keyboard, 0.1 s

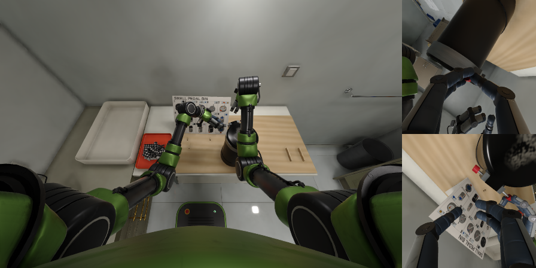R 199 575 537, -11 99 11, -49 5 -87, 24, tips 0 -21 146, 12 20 146, -12 20 146. L 125 642 458, 84 42 -33, 13 44 89, 0, tips 0 10 145, 12 1 143, -12 -12 147. Base. Head 0 58. Camera 1762, 0 85 53, 100 0 0

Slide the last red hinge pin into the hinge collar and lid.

L> d2 w1
